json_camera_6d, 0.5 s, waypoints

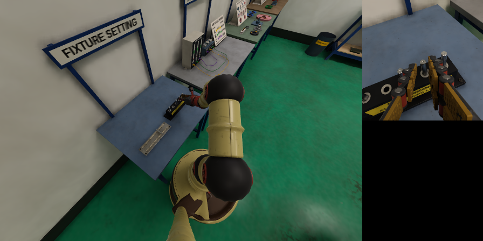R 4 -190 1005, -51 -26 82, 82 -43 37, 21. Camera 887, 0 -53 -85
{"arm": {"position": [0.004, -0.190, 1.005], "rotation": [-0.256, -0.864, -0.434, 0.822, -0.431, 0.371], "gripper": 0.021}}

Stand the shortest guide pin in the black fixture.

{"arm": {"position": [0.000, -0.124, 0.915], "rotation": [0.402, -0.912, 0.078, 0.759, 0.380, 0.529], "gripper": 0.024}}
